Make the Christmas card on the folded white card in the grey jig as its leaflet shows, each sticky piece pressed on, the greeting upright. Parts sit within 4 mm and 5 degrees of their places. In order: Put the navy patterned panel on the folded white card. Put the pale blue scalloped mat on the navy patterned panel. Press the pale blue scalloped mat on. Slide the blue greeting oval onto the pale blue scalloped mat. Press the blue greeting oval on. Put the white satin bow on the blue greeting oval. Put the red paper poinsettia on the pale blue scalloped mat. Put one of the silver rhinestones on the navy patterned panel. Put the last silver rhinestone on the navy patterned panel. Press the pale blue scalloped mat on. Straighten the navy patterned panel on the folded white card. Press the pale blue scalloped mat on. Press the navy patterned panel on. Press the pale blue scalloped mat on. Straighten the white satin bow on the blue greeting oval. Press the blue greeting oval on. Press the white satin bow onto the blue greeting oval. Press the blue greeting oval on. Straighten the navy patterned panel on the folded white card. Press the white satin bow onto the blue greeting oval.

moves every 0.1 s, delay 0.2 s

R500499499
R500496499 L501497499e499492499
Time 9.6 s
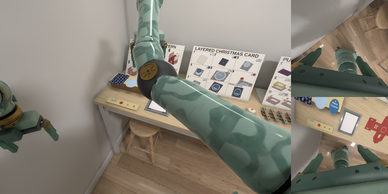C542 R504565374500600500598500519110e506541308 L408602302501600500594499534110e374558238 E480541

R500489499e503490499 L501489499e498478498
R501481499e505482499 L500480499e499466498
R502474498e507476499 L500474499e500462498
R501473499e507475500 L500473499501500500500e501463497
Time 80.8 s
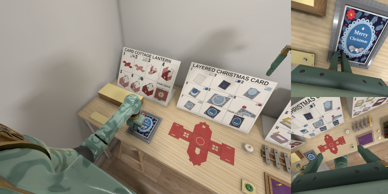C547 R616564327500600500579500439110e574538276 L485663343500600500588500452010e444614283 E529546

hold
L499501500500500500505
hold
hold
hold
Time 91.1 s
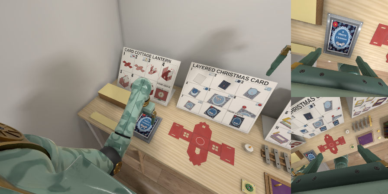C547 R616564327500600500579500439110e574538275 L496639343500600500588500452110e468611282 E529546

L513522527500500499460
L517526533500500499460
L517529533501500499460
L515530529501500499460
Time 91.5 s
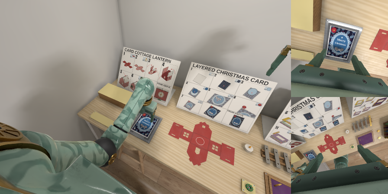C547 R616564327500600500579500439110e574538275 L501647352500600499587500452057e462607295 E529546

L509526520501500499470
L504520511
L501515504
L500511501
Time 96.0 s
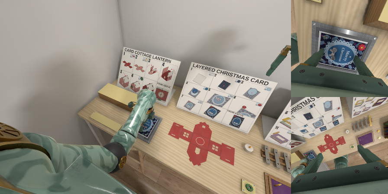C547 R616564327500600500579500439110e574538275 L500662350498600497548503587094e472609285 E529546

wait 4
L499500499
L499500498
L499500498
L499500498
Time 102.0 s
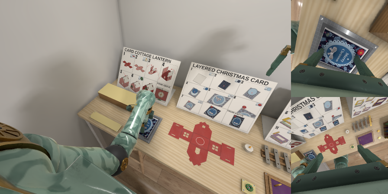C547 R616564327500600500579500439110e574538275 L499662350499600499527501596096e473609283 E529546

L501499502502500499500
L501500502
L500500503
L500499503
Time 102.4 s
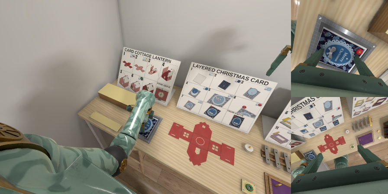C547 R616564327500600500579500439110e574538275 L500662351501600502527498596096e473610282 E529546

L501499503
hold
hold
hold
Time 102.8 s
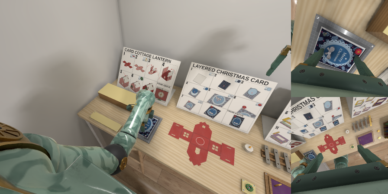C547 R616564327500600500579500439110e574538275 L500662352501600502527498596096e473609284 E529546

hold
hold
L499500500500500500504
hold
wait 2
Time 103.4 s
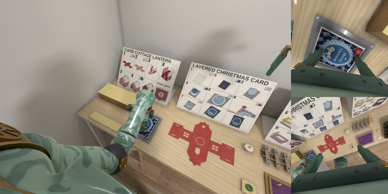C547 R616564327500600500579500439110e574538275 L500662352501600502527498596100e473609284 E529546

hold
L500499499498500501500
L500501499
L501503500
L500504499
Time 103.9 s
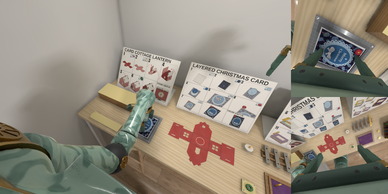C547 R616564327500600500579500439110e574538275 L500663352500600500527500596100e473609284 E529546

L499505499499500500500
L499506499
hold
hold
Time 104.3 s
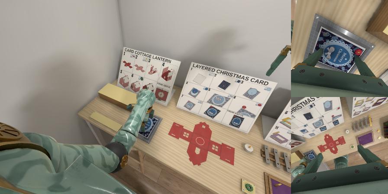C547 R616564327500600500579500439110e574539276 L500663352500600500527500596100e473609285 E529546

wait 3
L499504499
L499502499
L499500499
L499499499
L500498499
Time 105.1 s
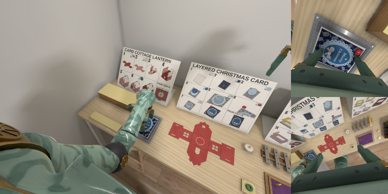C547 R616564327500600500579500439110e574538275 L500663352500600500527500596100e473609285 E529546

hold
hold
hold
L499500500502500500500
L500500500503500499500
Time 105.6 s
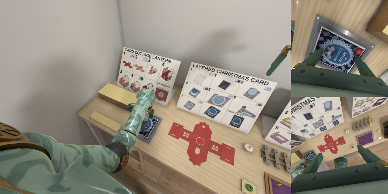C547 R616564327500600500579500439110e574538275 L500662352500600499527501596100e474608285 E529546

L500500499
hold
hold
L500499500500500500497
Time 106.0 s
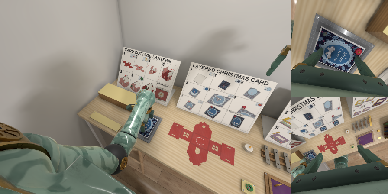C547 R616564327500600500579500439110e574538276 L500662352501600502527498596100e473609283 E529546

hold
hold
L500500499500500500497
hold
L500500500500500500497
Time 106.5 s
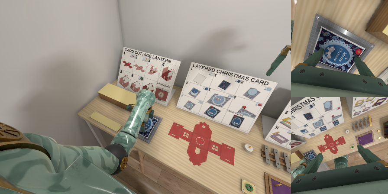C547 R616564327500600500579500439110e574538276 L500662352501600502527498596094e473609283 E529546

hold
hold
hold
hold
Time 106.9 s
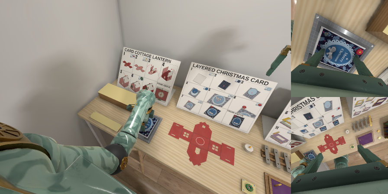C547 R616564327500600500579500439110e574538275 L500662352501600502527498596091e473609283 E529546

hold
L499499499500500500503
hold
L500500499500500500497
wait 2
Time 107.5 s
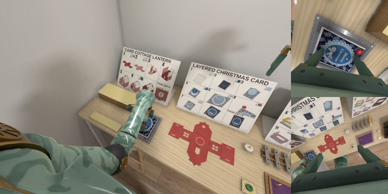C547 R616564327500600500579500439110e574538275 L500662352501600502527498596091e473609283 E529546

L500499500
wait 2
L500500500500500500503
hold
L500499500500500500497
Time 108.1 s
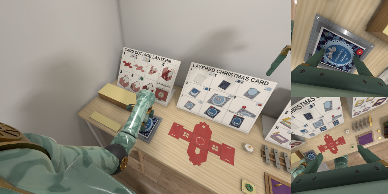C547 R616564327500600500579500439110e574538275 L500662352501600502527498596094e473609283 E529546

hold
L500497499
hold
hold
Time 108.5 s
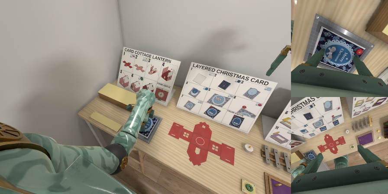C547 R616564327500600500579500439110e574538275 L500662352500600502527498596091e473609283 E529546

L499499500
L499499500500500500503
hold
L500500500501500500497
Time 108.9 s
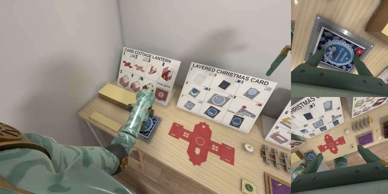C547 R616564327500600500579500439110e574538275 L500662352501600502527498596094e473609283 E529546

hold
hold
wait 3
L500491499500502500503
L500485498500505500500
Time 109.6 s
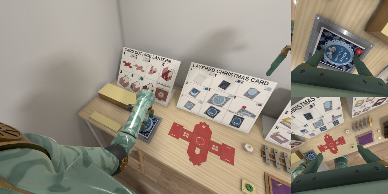C547 R616564327500600500579500439110e574538275 L500662352501600502527498596091e473609283 E529546

L499487498499510500500e499500501
L498494498499515501500
L498498498500517501500
L499498497500518500500
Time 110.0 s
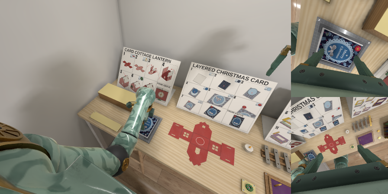C547 R616564327500600500579500439110e574538276 L499657351501600502537498593094e473609283 E529546

L499497496500518500500
L498498496499518500500
L498498497499517500500
L499498498500517500500
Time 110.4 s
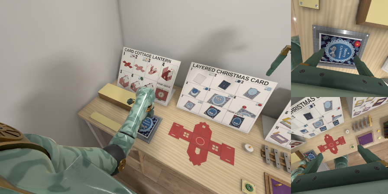C547 R616564327500600500579500439110e574538276 L499656350500600502560498580094e471610283 E529546

L499498497500518500500e491502502
L499498497499518500500
L499497497499518500500
L498497497500517500500
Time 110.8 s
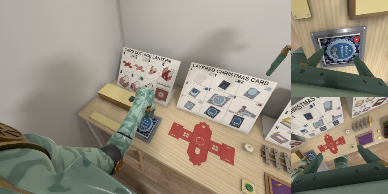C547 R616564327500600500579500439110e574538275 L499656349501600501579499561094e467611283 E529546

L498499497500517500500
L499500497500518500462
L499500498500518500500
L499501498499517500500
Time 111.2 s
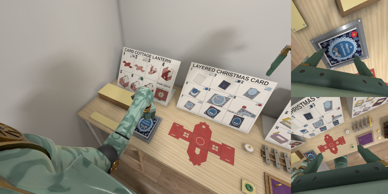C547 R616564327500600500579500439110e574538276 L498655348501600501592499538093e464612284 E529546

L499502498499517500500e489500506
L500501498500518500500
L499501498500518500500
L499502498500518500500
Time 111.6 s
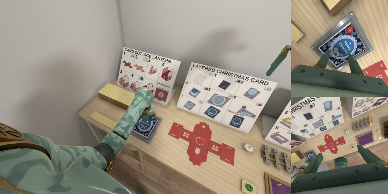C547 R616564327500600500579500439110e574538275 L498656347501600501599499512056e460612285 E529546

L499502498499517500500
L499502499499517500500
L500501499500518500500
L499501498500518500500
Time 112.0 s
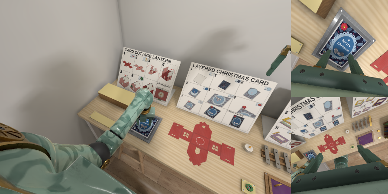C547 R616564327500600500579500439110e574538275 L498657346500600500599500486056e457612287 E529546

L499502497500517500500
L499502498500515500500
L499501499500512500500
L500500499500508500500
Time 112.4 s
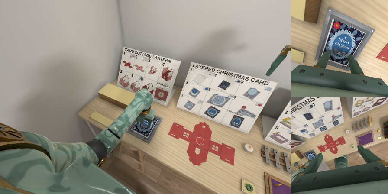C547 R616564327500600500579500439110e574538275 L498658346500600500592500460056e454612288 E529546

hold
hold
hold
hold
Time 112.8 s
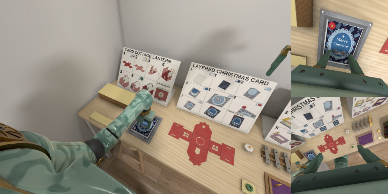C547 R616564327500600500579500439110e574538275 L498658345500600500588500452056e453611289 E529546

hold
L499504501
L499509501
L499510501
L500507500
L500504499
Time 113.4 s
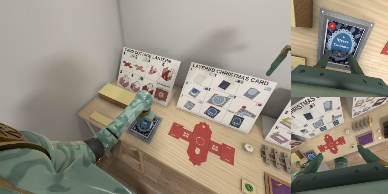C547 R616564327500600500579500439110e574538275 L497660346500600500588500452056e452611289 E529546

L500501499
hold
L500499500500500500481
hold
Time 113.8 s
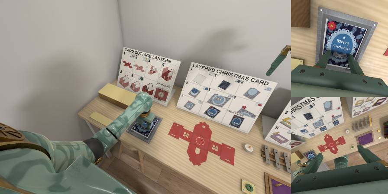C547 R616564327500600500579500439110e574538275 L497662346500600500588500452056e452611289 E529546

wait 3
L500500499500500500495
hold
hold
L500499500
L500498500
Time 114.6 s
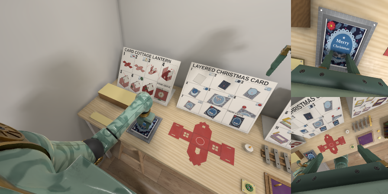C547 R616564327500600500579500439110e574538275 L497662346500600500588500452040e452611289 E529546

L500496500
L500494500
L500493500
L500493500
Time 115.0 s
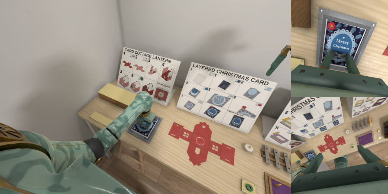C547 R616564327500600500579500439110e574538275 L497660346500600500588500452040e452611289 E529546

L500494499
L500495499
hold
hold
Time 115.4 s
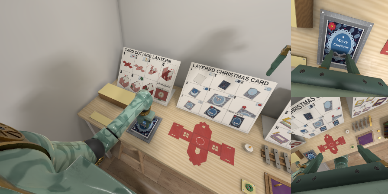C547 R616564327500600500579500439110e574538275 L497658346500600500588500452040e453611289 E529546

hold
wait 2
L499506500
L499511500
L499510500
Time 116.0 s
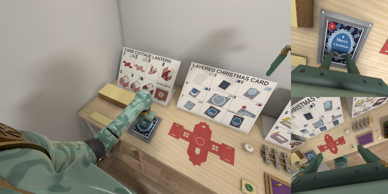C547 R616564327500600500579500439110e574538276 L497659346500600500588500452040e453611289 E529546

L500507500
L500505499
L500505499
hold
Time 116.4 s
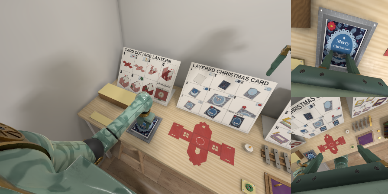C547 R616564327500600500579500439110e574538276 L497662346500600500588500452040e452611290 E529546

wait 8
L500503499
L500501499
L500500499
L500499499
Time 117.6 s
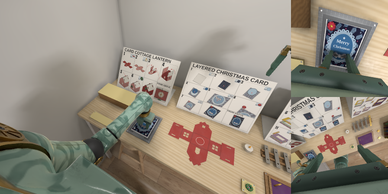C547 R616564327500600500579500439110e574538276 L497662346500600500588500452040e452611290 E529546

L500498499
hold
hold
hold
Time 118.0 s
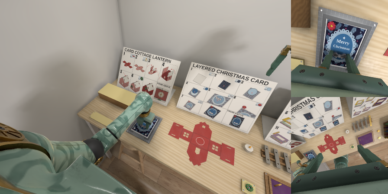C547 R616564327500600500579500439110e574538275 L497662346500600500588500452040e452611289 E529546

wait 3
L500498499
L500497499
L500497500
L500497500
L500496500
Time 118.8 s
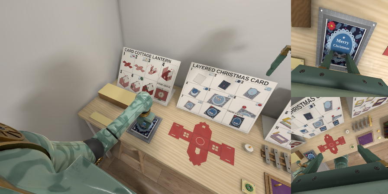C547 R616564327500600500579500439110e574538275 L497661346500600500588500452040e452611289 E529546

L500496499
hold
hold
hold
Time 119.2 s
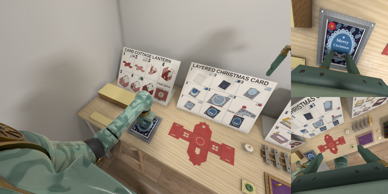C547 R616564327500600500579500439110e574538275 L497660346500600500588500452040e453611289 E529546

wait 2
L500503501
L499505501
L499505501
L500505500
hold
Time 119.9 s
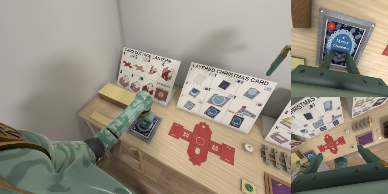C547 R616564327500600500579500439110e574538275 L497661346500600500588500452040e452611289 E529546

hold
hold
L500500499500500500510
L500500499500500500508
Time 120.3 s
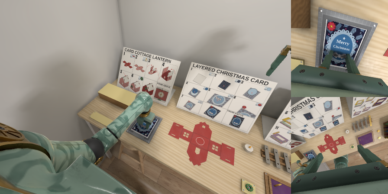C547 R616564327500600500579500439110e574538275 L497662346500600500588500452040e452611290 E529546

hold
hold
L499497500
L499491500
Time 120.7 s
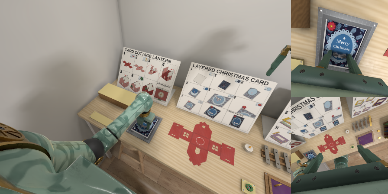C547 R616564327500600500579500439110e574538275 L497662346500600500588500452048e452611289 E529546

L500488500
L500491500
L500495500500500500460
L500499500500500500460
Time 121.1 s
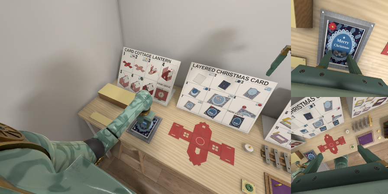C547 R616564327500600500579500439110e574538276 L497659346500600500588500452048e453611289 E529546

L500501499500500500460
L500502499500500500485
L500502500
L499502500
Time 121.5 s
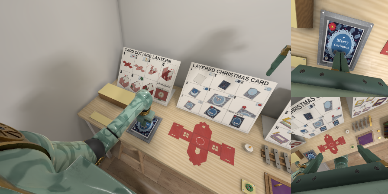C547 R616564327500600500579500439110e574538275 L497659346500600500588500452000e453611289 E529546

L499503500
L500505499
L500504499
L500503499
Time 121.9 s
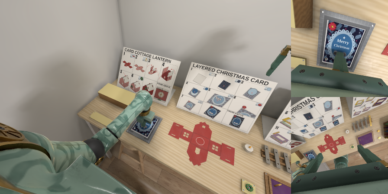C547 R616564327500600500579500439110e574538276 L497660346500600500588500452000e453611289 E529546

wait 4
L500499499
L500494499
L500490500500497500500
L500489500500493500540e503499501
